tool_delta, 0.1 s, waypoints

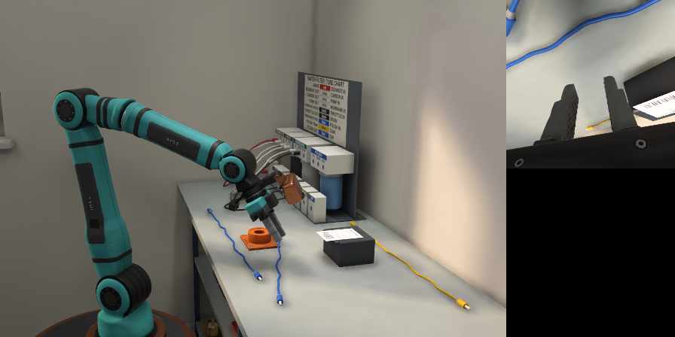R 72 525 1381, 51 85 -17, 30 1 95, 29. Camera 623, 0 24 97, 100 0 0

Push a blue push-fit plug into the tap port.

R507545490482502473500
